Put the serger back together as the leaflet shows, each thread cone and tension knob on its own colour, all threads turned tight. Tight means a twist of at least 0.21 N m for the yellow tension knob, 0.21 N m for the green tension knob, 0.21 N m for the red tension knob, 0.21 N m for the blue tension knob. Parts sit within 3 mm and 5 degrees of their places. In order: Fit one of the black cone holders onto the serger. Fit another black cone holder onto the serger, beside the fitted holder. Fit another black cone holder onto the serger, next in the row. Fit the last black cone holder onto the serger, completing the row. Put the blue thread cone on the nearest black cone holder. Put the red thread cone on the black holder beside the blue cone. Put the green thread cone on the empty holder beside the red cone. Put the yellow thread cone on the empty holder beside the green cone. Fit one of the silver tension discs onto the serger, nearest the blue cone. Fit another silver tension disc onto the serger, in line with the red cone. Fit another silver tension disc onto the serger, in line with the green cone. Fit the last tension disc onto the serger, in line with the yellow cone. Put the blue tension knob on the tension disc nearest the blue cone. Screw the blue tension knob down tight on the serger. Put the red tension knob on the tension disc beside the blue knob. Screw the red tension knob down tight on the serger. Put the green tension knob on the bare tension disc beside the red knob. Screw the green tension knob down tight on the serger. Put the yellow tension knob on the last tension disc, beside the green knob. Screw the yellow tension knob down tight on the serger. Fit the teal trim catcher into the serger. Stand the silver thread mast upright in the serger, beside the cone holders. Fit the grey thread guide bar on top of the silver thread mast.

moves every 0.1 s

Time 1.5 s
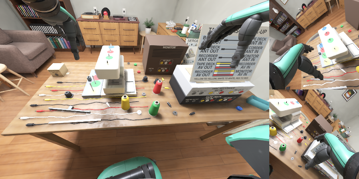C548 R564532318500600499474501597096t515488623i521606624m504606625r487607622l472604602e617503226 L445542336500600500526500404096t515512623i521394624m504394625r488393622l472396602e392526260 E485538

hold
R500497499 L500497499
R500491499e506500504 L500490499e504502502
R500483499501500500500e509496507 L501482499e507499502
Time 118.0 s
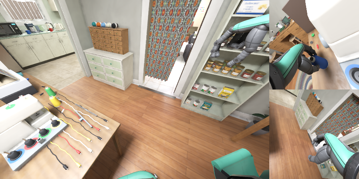C541 R573529325497599513474487596044t516517625i524576625m506576625r490540566l479539559e623531238 L302643269500600500595500470035t515479624i524429625m506429625r490460563l479461557e372549207 E485538

Li499511498m500510497r500500497l501499498
Ll501499498
Li498511497r500500497l500500498
L500499500t502480495l500500498
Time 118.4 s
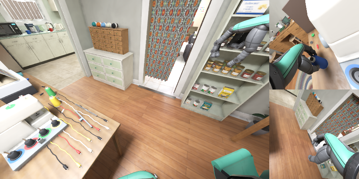C541 R573529325497599513474487596044t516517625i524576625m506576625r490540566l479539559e623531238 L302643269500600500595500470035t515479624i524430625m506430625r490460560l479460554e372549207 E485538

L500495500r500499497l500500498
L500488499
L500475499l500499498
L500463500r499499498
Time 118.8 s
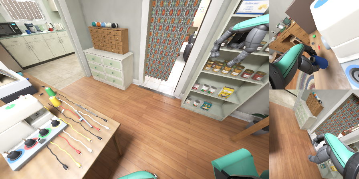C541 R573529325497599513474487596044t516517625i524576625m506576625r490540566l479539559e623531238 L302638268500600500595500470035t515479624i523430625m506430625r490459558l479460552e371546204 E485538

L500452500
L501446500
L500443500r500498499l500499499
L500442500
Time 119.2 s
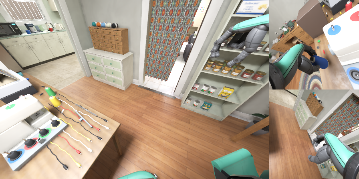C541 R573529325497599513474487596044t516517625i524576625m506576625r490540566l479539559e623531238 L302613268500600500595500470035t515479624i523430625m506430625r490457556l478458551e372535198 E485538

L500442500500501499500
L501441500e505487486
L501442499
L501443499
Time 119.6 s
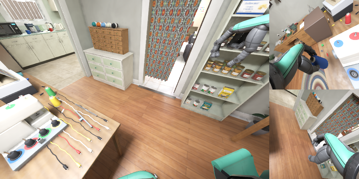C541 R573529325497599513474487596044t516517625i524576625m506576625r490540566l479539559e623531238 L302589268500600500595500470035t515479624i523430625m506430625r490457556l478458550e374529192 E485538

L502447501500499500500
L506452504500497500500
L513464507500492499500
L521478511500488499500
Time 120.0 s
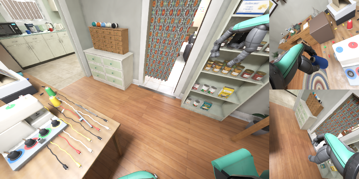C541 R573529325497599513474487596044t516517625i524576625m506576625r490540566l479539559e623531238 L304572270500600500597500475035t515479624i523430625m506430625r490457556l478458550e374527191 E485538

L528490516500484500500
L532497518500481500500
L534500519500480499500
L534501519500480499500
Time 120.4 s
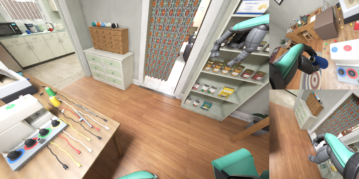C541 R573529325497599513474487596044t516517625i524576625m506576625r490540566l479539559e623531238 L319569278500600501600500504035t515479624i523430625m506430625r490457556l478458550e372531196 E485538

L533504518499482500500
L530510516499484500500
L522522513500487500500
L514535509500491499500
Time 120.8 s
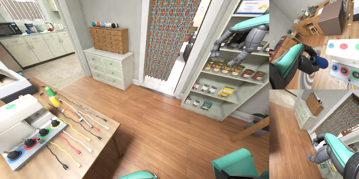C541 R573529325497599513474487596044t516517625i524576625m506576625r490540566l479539559e623531238 L330576284499600501597501525035t515479624i523430625m506430625r490457556l478458550e371538205 E485538

L507547504
L502553501
L500554500500500500500
L500549500
